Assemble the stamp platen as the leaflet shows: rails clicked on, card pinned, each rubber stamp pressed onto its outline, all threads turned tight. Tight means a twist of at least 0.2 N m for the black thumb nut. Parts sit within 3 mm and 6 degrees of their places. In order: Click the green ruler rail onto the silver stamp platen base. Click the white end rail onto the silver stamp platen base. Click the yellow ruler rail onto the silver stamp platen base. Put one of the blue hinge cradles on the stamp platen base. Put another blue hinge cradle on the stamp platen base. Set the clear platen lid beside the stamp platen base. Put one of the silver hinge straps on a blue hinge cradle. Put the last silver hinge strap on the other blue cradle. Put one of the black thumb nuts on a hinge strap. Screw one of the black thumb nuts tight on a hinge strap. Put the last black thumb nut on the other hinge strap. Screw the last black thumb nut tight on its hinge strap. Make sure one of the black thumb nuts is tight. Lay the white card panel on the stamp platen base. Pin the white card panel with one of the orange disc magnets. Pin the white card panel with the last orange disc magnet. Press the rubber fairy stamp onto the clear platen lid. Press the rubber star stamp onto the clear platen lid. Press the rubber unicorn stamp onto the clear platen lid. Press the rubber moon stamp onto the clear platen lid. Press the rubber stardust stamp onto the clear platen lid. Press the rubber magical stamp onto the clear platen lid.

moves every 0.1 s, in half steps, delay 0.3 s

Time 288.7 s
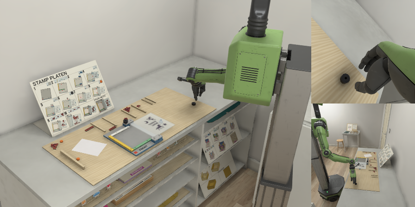C530 R565753715510599505542491590033t515523624i523570626m507571625r490540566e603683644

R477536506494496508500
R479536506493498506500
R488526503495498505500
R496518501
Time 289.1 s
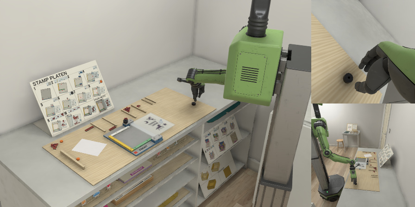C530 R562757716506600503540495591033t515523624i523570626m507571625r490540566e598685643

R502512501501500504500
R502512499501500504500
R502512499
R500508500501500502500
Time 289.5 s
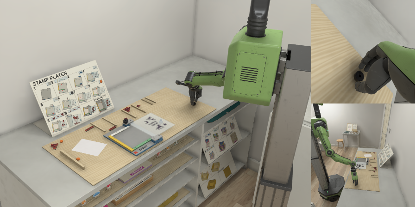C530 R560763717503600500540499592033t515523624i523570626m507571625r490540566e594685642

R500504500
R499502498
hold
hold
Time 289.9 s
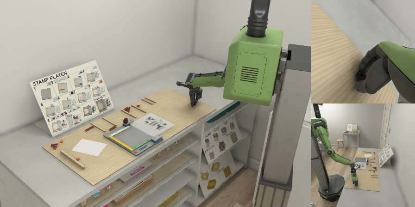C530 R560765717501600500539499592033t515523624i523570626m507571625r490540566e594685642

Rt500504500i500494499m500496500
hold
Rt500504500i500494500m500496500
Rt500504500i500496500m500496500
Ri500496500m500496500
